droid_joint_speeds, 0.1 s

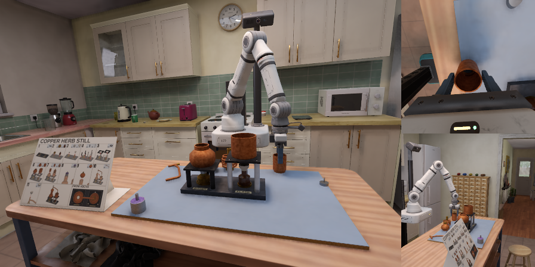R joints -37 32 124 0 24 126, 404 262 76, 0 0 -100, 100 1 0, 64. Torso joints 583. Base. Camera 1360 196 402, -93 -30 -20, -29 95 -7

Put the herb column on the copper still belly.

[0.00, -0.02, 0.00, 0.00, 0.02, 0.00, 0.55, 0.000, 0.000, 0.000, 0.00]
